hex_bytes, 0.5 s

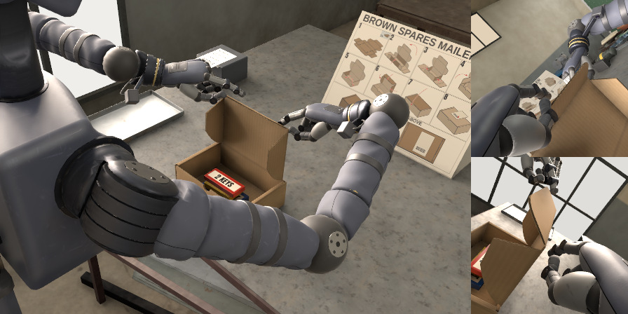R 154 690 945, -35 93 14, -65 -35 68, 0, tips 33 78 95, 29 110 121, 5 40 64, -10 37 59, -22 38 55. L -30 625 1004, 59 80 11, -81 59 2, 0, tips 33 -78 94, 29 -110 122, 5 -40 64, -10 -37 59, -22 -38 55. Base. Camera 1565, 1 61 79, 100 -1 0

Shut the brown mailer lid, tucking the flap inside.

7EDA448ED8158577D7FFF8008008008008008008008008008008008008008008008427E18247EB7C07D4FFF800800800800800800800800800800800800800800800800800800
